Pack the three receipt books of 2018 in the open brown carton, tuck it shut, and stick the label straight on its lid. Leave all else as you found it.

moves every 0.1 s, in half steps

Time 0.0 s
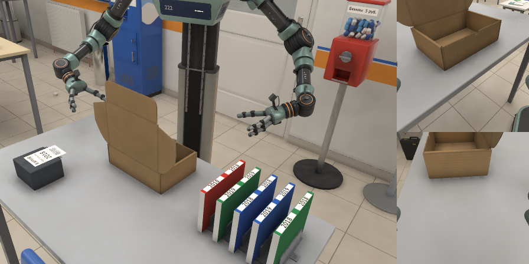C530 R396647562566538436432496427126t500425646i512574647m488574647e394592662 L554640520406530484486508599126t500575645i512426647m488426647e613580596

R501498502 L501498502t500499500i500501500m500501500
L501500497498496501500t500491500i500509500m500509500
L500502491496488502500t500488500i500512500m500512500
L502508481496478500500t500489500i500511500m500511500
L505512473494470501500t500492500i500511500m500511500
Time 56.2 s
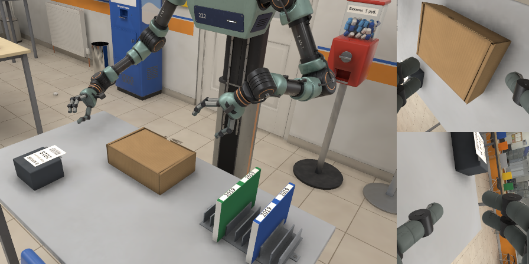C530 R383658554477530407470407477040t500471646i512527646m488528646e453597643 L516625489439574529570567475088t500553645i512449647m488447647e613597521

hold
hold
hold
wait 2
L503498500
L503496500
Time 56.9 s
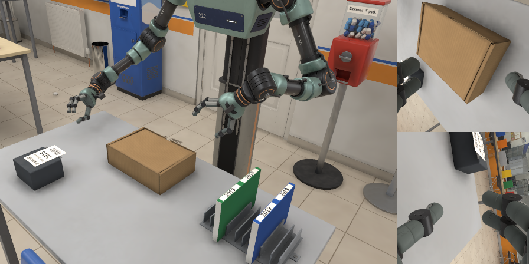C530 R382658554477530407470407478040t500471646i512527646m488528646e453597643 L517625489439574529570567475088t500553645i512449647m488447647e613597520

hold
hold
hold
B501500505
B503499518
B506499536
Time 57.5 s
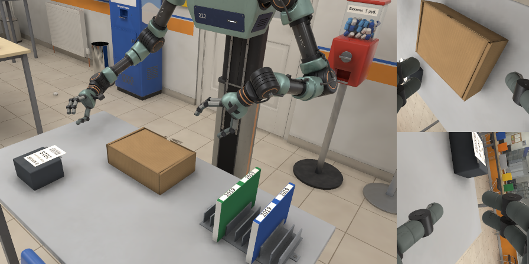C530 R383658549480530407470407477040t500471646i512527646m488528646e452597641 L520625488438574527570567477088t500553645i512449647m488447647e615597521

B509498552
B510498560
B511498563
B510498557
B507499544
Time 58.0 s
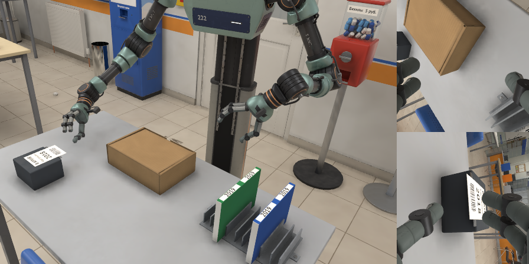C530 R392658512499530405476407471040t500471646i512527646m488528646e440597618 L538625481434574514574567492088t500553645i512449647m488447647e624597534

R502498503 B504499525
hold
hold
hold
hold
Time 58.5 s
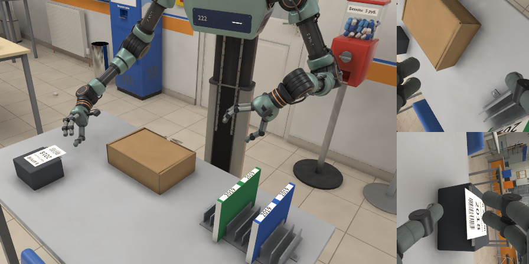C530 R394658509502530405476407471040t500471646i512527646m488528646e439597613 L541625481434574512574567494088t500553645i512449647m488447647e626597537

hold
hold
hold
hold
R495504491t500505500i500496500m500496500
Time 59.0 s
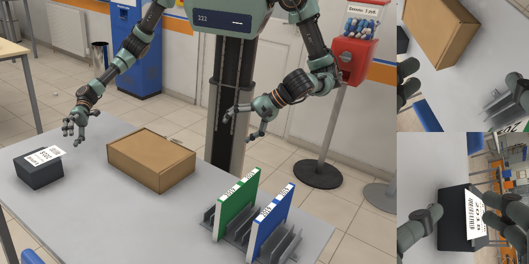C530 R394658508502530405476407471040t500471646i512527646m488528646e439597613 L541625481434574512574567494088t500553645i512449647m488447647e626597537

R486510480m500495500
R479514466t500505500i500496500
R472516458t500505500i500496500m500495500
R469510458t500505500i500496500m500495500
R472504463t500505500i500496500m500495500
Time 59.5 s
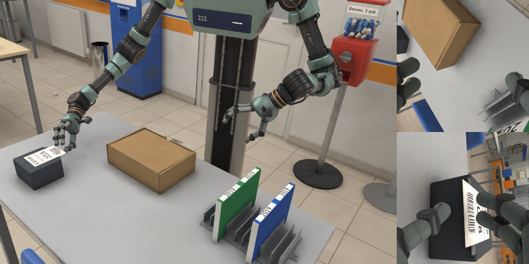C530 R387662499502529404476407471024t500479646i512521646m488520646e436598597 L540625481434574512574567494088t500553645i512449647m488447647e626597537

R478500473t500505500i500496500m500495500
R485498481t500505500i500496500m500495500
R492498491t500505500i500496500m500495500
Rt500505500i500496500m500495500
Rt500505500i500496500m500495500
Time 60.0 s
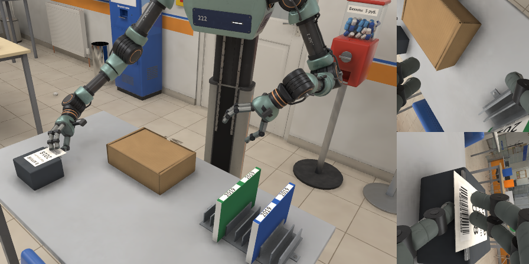C530 R384662495502530405476407471011t500487646i512515646m488513647e434596588 L540625481434574512574567494088t500553645i512449647m488447647e626597537

Rt500505500i500496500m500495500
Rt500505500i500496500m500495500
Rt500505500i500496500m500495500
Rt500505500i500496501m500500499
Rt500500499i500496500m500500499
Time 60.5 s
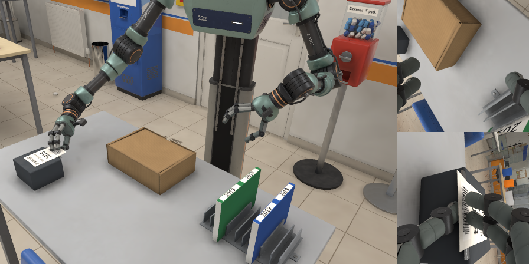C530 R384662495502530405477407471000t500493646i512510647m488511647e434596589 L541625481434574512574567494088t500553645i512449647m488447647e626597537

R501492502t500499499i500495500
R503484505t500502499i500499499
R506468510t500515494i500491496m500489496
R511454515t500526485i500482490m500480491
R515436522t500531478i500474485m500475486
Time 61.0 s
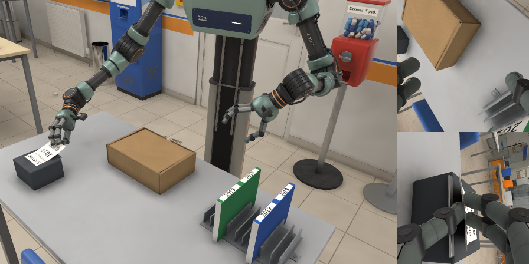C530 R386655497502530405476407470000t500497644i512507646m488508646e434597597 L540625481434574512574567494088t500553645i512449647m488447647e626597537

R524426526t500529480
R540426526t500527481i500474485
R558438522497500499500i500479488
R580460515496500497500t500523485i500481489m500478488
R599476509495500496500t500518490i500484492m500482491
